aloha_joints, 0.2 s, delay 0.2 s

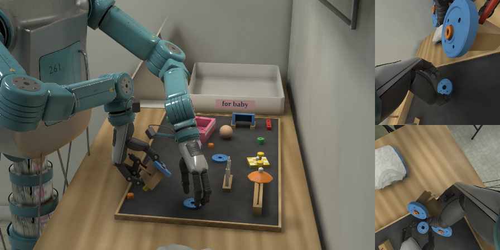R joints 79 39 -94 120 56 -85 -131, 454 -143 130, 68 30 -67, -49 -49 -72, 27, tips 14 18 124, 15 75 125, 6 45 63. L joints 64 9 -83 73 40 -48 32, 532 -52 41, 1 0 -100, -76 65 -1, 56, tips 15 -11 124, 24 -82 126, 6 -83 125. Torso joints 329. Base. Camera 1039 -1370 791, -34 86 -37, 93 37 1
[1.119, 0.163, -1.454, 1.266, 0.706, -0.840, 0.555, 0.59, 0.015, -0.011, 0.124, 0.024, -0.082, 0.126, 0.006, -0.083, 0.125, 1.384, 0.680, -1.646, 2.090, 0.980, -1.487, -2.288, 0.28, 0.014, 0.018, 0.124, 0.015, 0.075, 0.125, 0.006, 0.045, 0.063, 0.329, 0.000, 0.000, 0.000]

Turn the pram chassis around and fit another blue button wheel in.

[1.090, 0.148, -1.459, 1.212, 0.694, -0.791, 0.539, 0.59, 0.015, -0.010, 0.124, 0.024, -0.082, 0.126, 0.006, -0.083, 0.125, 1.384, 0.681, -1.645, 2.090, 0.980, -1.486, -2.288, 0.13, 0.016, 0.039, 0.120, 0.017, 0.055, 0.120, 0.006, 0.046, 0.063, 0.329, 0.000, 0.000, 0.000]
